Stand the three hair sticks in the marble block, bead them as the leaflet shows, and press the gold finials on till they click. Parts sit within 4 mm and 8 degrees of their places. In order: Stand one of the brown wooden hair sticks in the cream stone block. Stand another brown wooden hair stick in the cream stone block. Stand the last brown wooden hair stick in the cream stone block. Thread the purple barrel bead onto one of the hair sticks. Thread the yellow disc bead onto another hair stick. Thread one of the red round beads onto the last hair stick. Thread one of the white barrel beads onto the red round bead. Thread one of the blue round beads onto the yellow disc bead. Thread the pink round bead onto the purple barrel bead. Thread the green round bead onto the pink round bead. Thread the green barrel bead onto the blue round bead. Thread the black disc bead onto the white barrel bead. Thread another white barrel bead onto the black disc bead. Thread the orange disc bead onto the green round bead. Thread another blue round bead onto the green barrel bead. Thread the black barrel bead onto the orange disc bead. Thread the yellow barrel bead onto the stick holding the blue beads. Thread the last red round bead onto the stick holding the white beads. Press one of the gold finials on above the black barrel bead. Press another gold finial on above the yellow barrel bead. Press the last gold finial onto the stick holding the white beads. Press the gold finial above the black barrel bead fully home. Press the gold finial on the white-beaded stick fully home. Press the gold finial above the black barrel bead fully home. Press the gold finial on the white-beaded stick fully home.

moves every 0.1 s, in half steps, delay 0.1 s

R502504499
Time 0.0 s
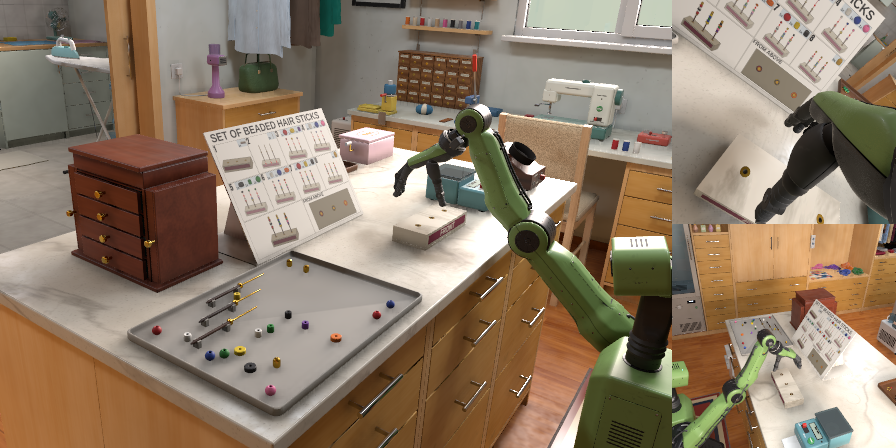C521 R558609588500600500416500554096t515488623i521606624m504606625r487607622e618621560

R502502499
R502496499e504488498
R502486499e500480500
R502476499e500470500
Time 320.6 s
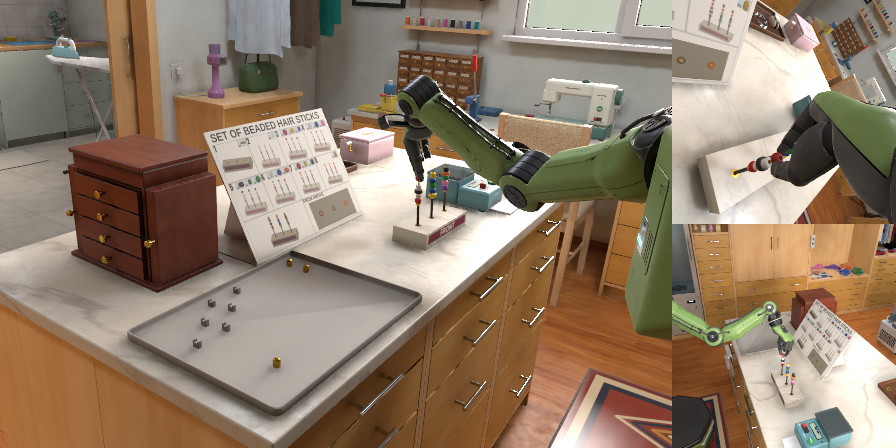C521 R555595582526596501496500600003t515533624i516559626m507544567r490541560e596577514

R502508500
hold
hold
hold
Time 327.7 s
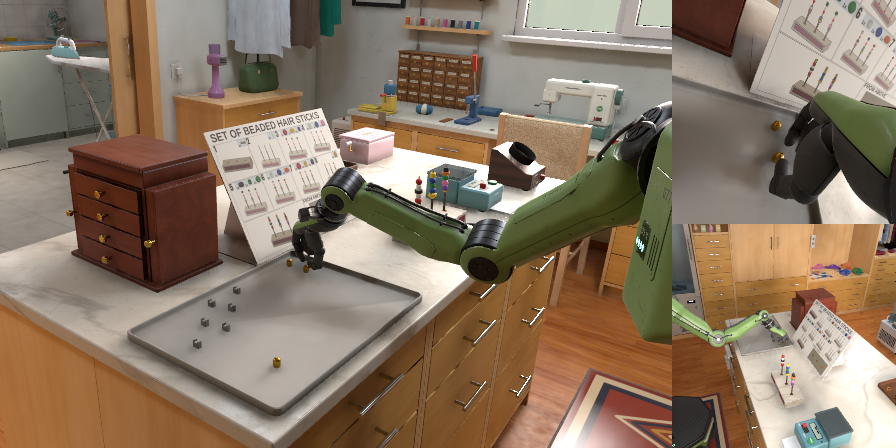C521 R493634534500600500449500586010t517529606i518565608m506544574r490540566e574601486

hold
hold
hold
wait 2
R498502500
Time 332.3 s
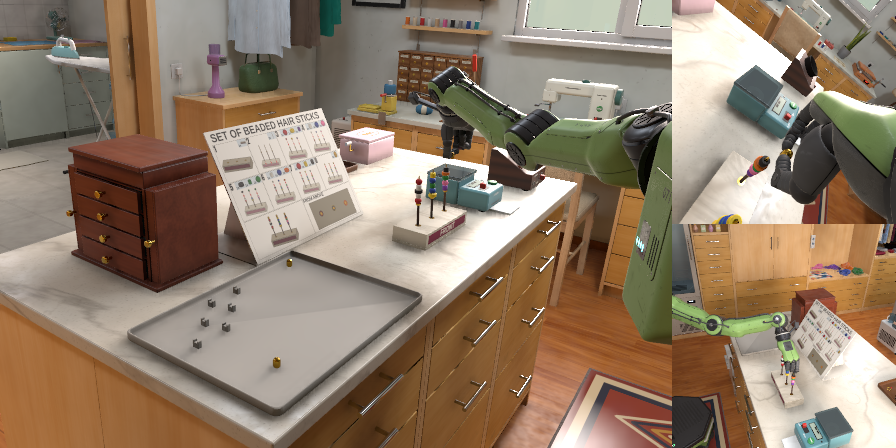C521 R579591609503600504554495584002t518534606i519557608m507545564r489542557e597559520

hold
R489510501500492500500
R480516505500486500500
R483518504
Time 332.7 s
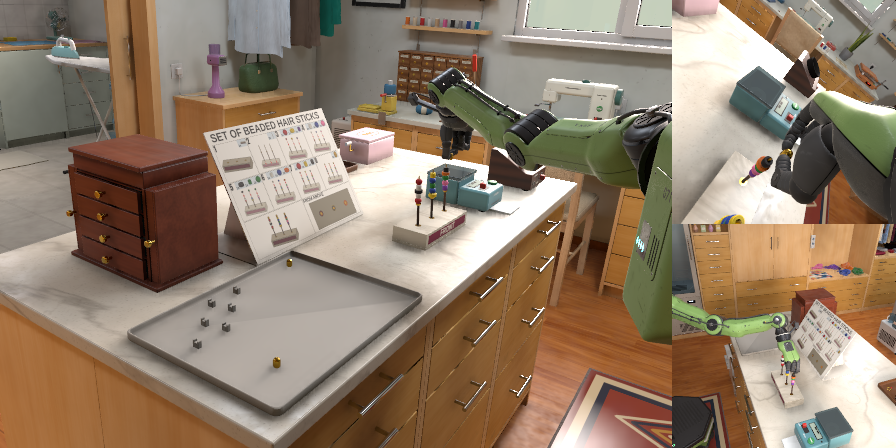C521 R577593610502600504550496587002t518534606i519557608m507545564r489542557e596559520

R493516502
R500518500
R500516498
R500510498
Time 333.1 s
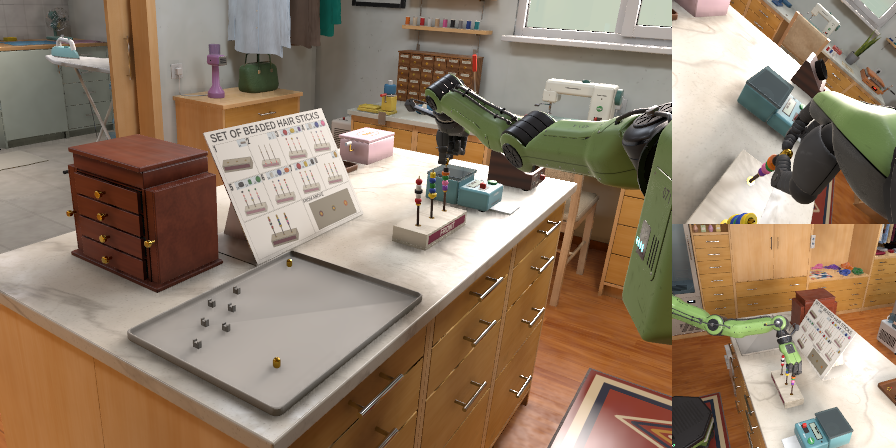C521 R576596610502600504549495587002t518534606i519557608m507545564r489542557e596560520

hold
hold
hold
hold
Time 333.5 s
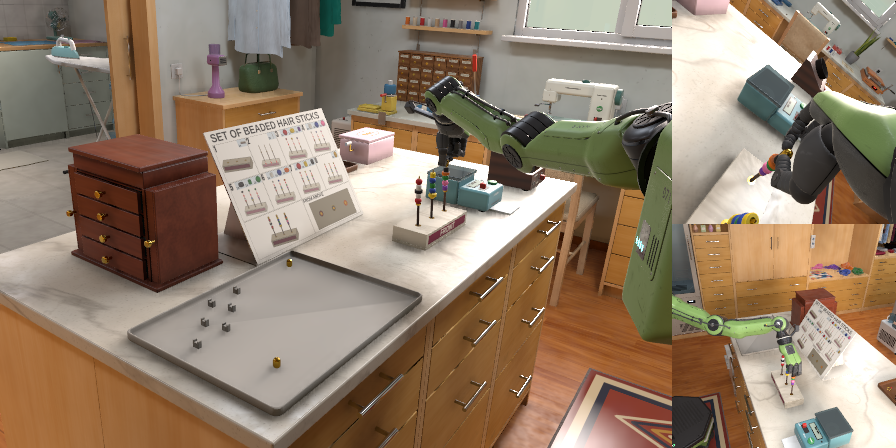C521 R576596610502600504549495587002t518534606i519557608m507545564r489542557e596560520

R504502499500502500500
R508502500500504500500
R512504501500504500500
R510504500500504500500
R506506500
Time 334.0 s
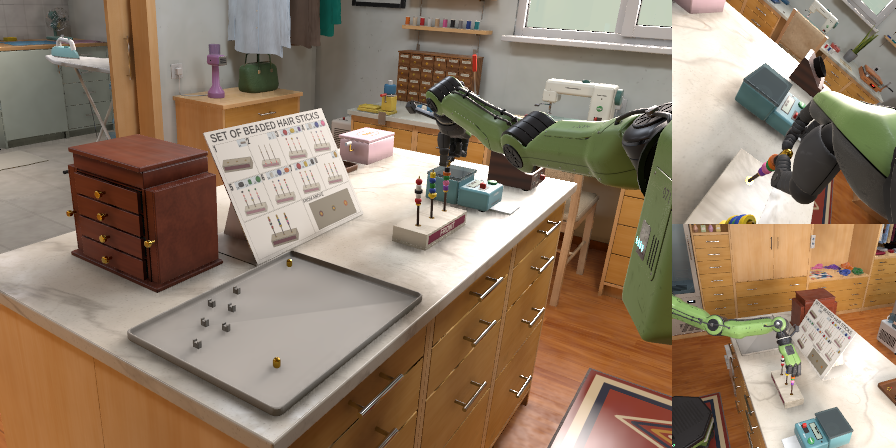C521 R578596610502600504551496586002t518534606i519557608m507545564r489542557e596559520

R502508499
R500510500
R500512500
hold
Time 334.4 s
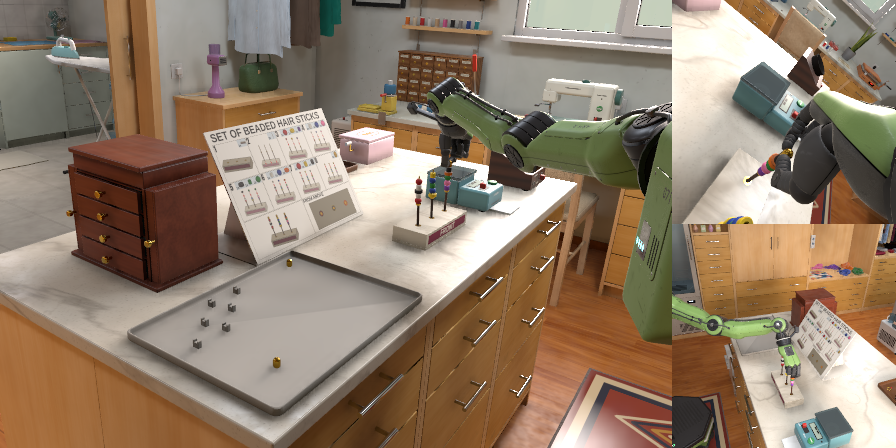C521 R578597610502600504552495586002t518534606i519557607m507545564r489542557e596560520

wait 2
R500506500
R501502502
hold
R503502503
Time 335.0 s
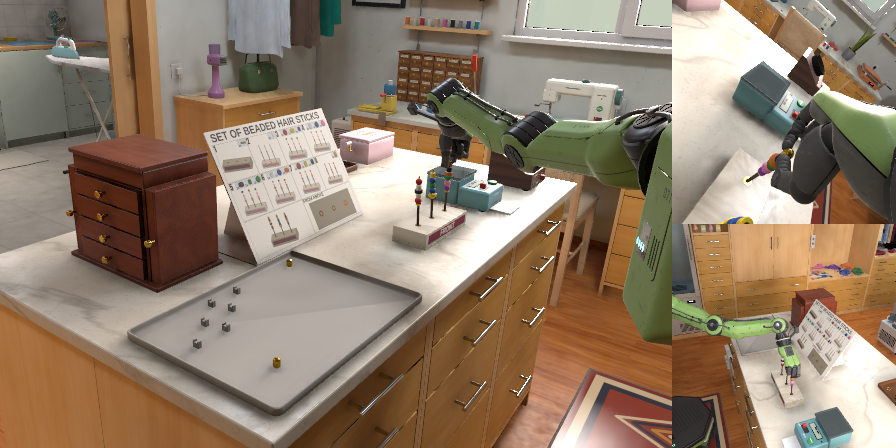C521 R578597611502600504551495586001t518534606i519557608m507545564r489542557e596559520

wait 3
Rt500502499i500498499
Rt500499500i500499500
Rt500498500i500502500
Rt500497501
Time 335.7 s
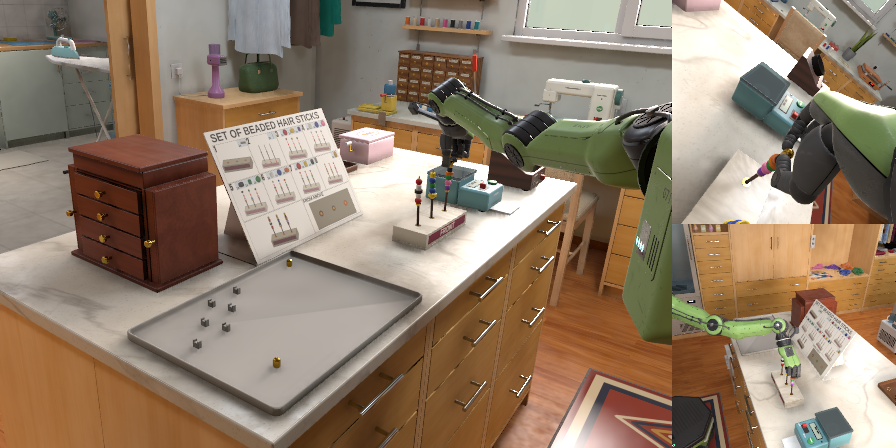C521 R579597611502600504551495586003t518533606i519558608m507545564r489542557e596559520

Rt500498500i500502500
hold
Rt500501500i500502500m500499504r500499504
Rm500500506r500499505
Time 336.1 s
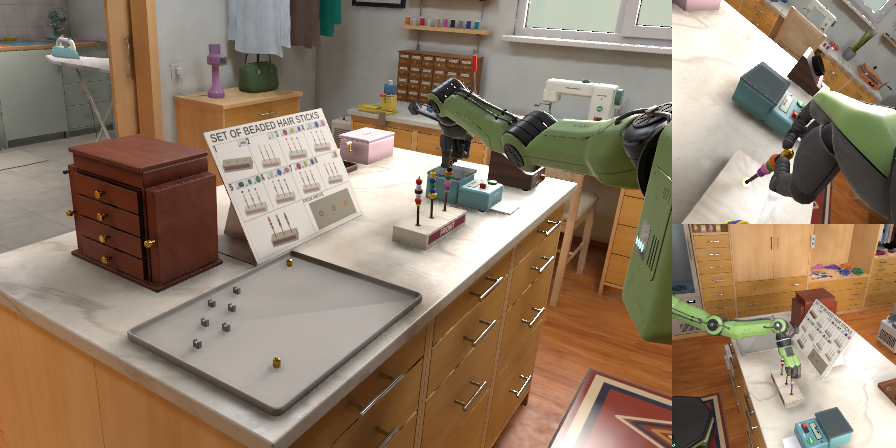C521 R579597611502600504551496586005t518532606i519560608m507545565r489542558e596559520

Rm500500506r501499506
Rm500500505r501499505
Rm500499504
Rt500497500i499504500r500500502
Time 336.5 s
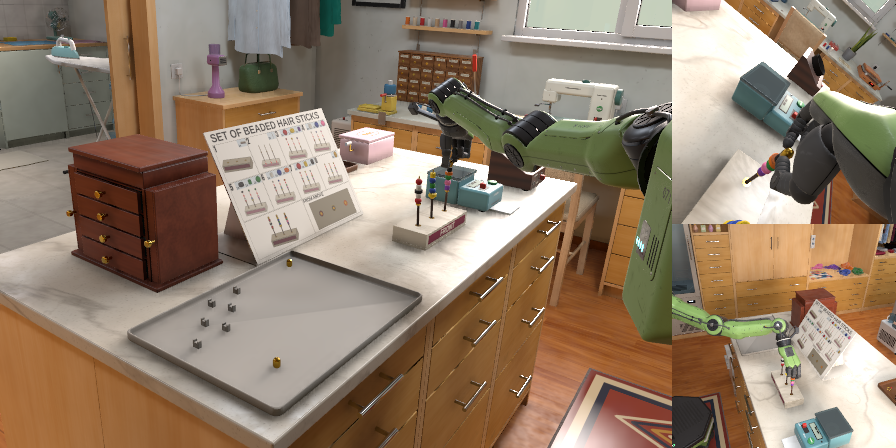C521 R579597611502600504551496586005t518532606i519561608m507544573r490540565e596559520

hold
hold
hold
R500490498500498500500
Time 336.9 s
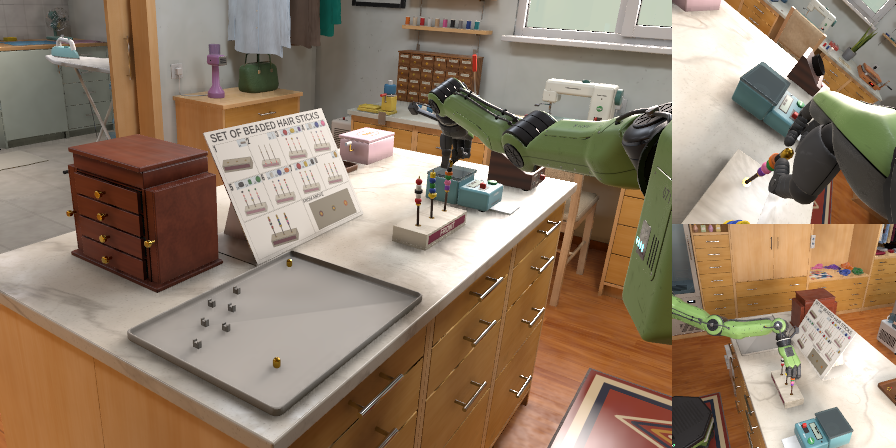C521 R579597611502600504551496586009t518530606i518565608m507543574r490540566e596559520

R500470498
R496456493501492496500
R486456482499484487500
R469470467497476481500
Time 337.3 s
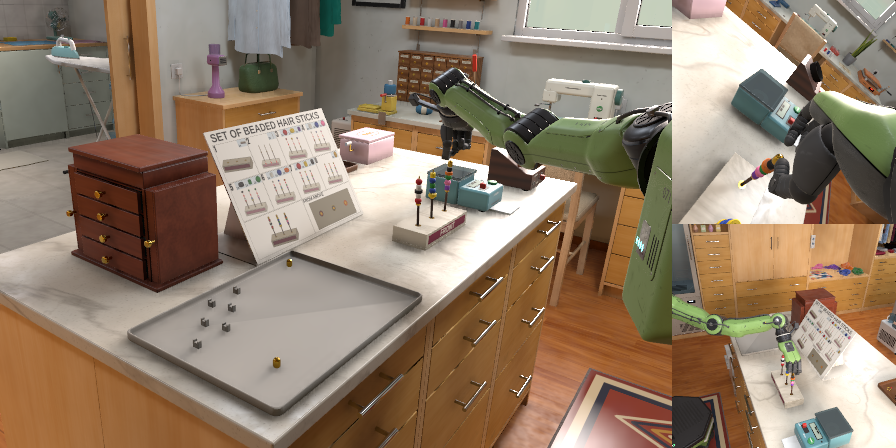C521 R578589609506600504546494589010t518530606i518565608m507543574r490540566e597559520

R452490453493472478500
R438506441491470477500
R434516434489470479500
R432522427486468480500
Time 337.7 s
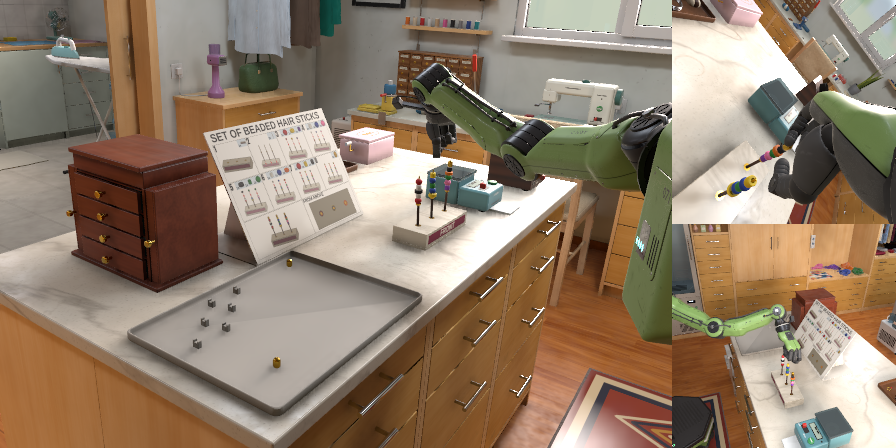C521 R566589598522598502525493597010t518530606i518565608m507543574r490540566e595565518

R429528422486468482500
R427530420487466484500
R428532416487466484500
R429532414489466487500
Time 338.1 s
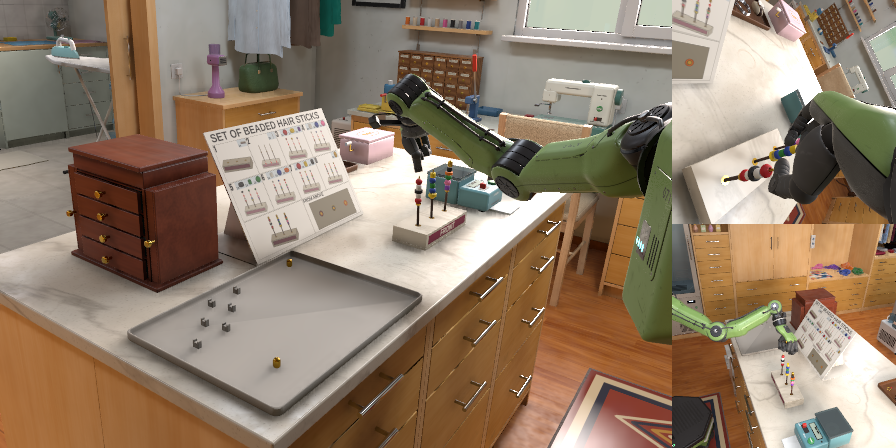C521 R552594581534594500500500600010t518530606i518565608m507543574r490540566e591574514

R431532415488464491500
R431530413489464493500
R432530411489464493500
R434530409491464496500
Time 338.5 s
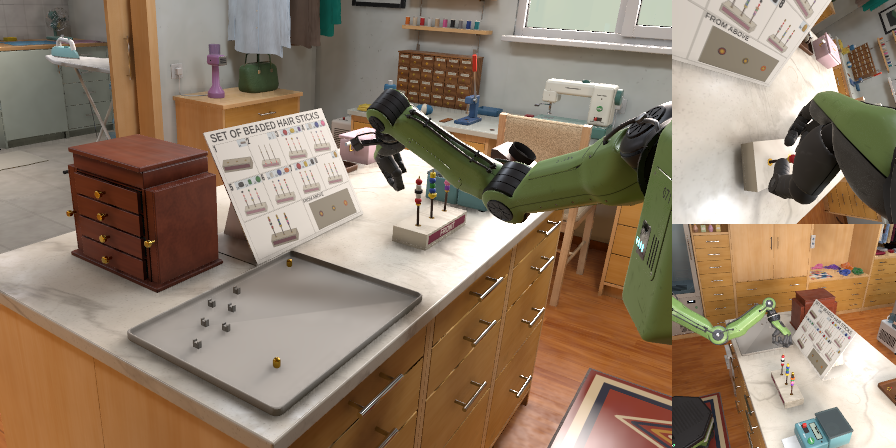C521 R538600563540592503475507596010t518530606i518565608m507543574r490540566e586583508

R436530408490464498500
R437528406492464500500
R439526404491466502500
R440526402491466504500
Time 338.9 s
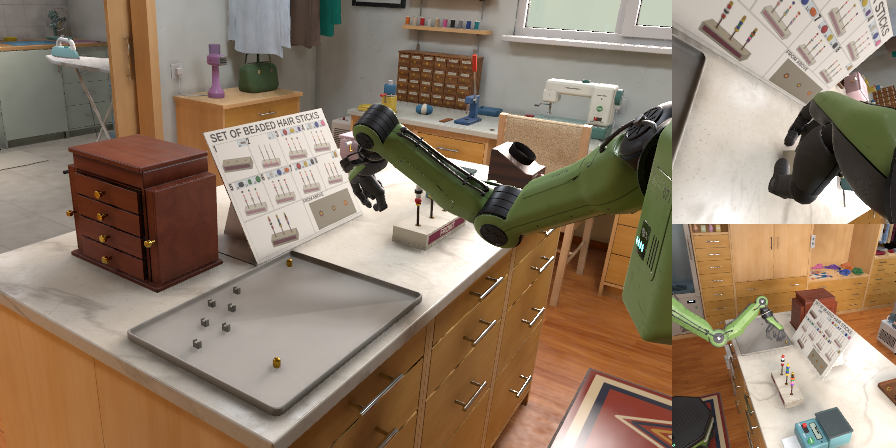C521 R525606543539592509451513586010t518530606i518565608m507543574r490540566e581592500

R442526403491466504500
R444524402491466504500
R447524398490466506500
R448522396490468508500
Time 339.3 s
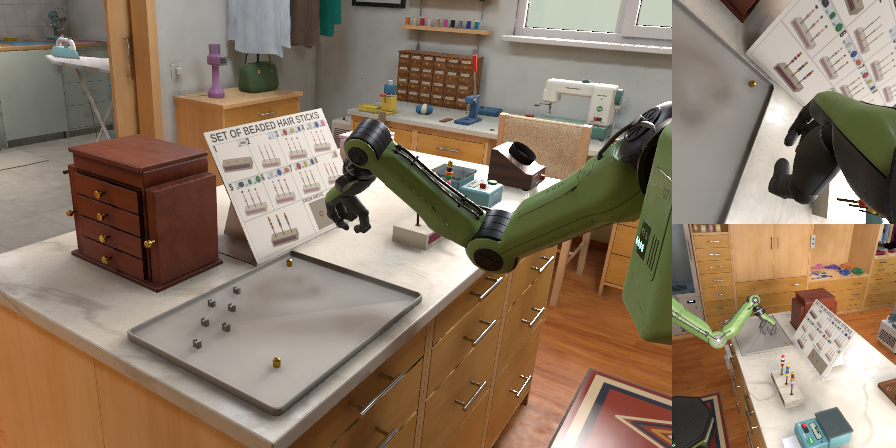C521 R514611523533594512430516570010t518530606i518565608m507543574r490540566e577600489

R450522397490468508500
R452520397489468510500
R454520396489470510500
R454520394489470512500
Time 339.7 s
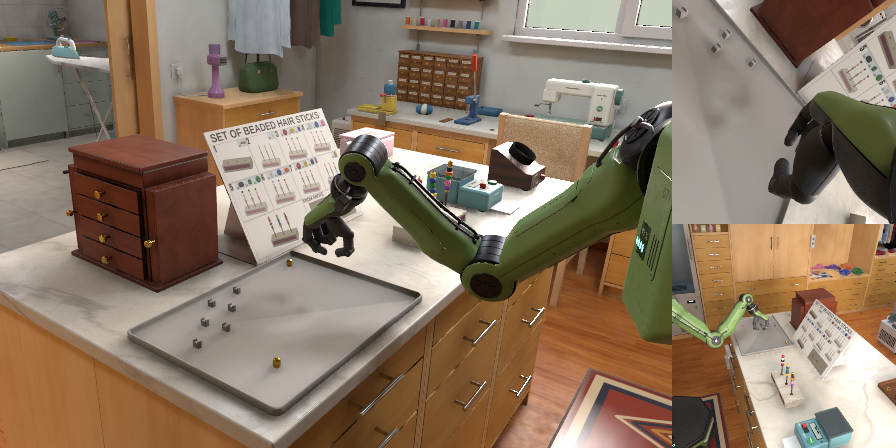C521 R504615502524596512415515551010t518530606i518565608m507543574r490540566e572607476

R457520392489470512500
R459520393489472512500
R459518393487472511500
R461520393487474511500
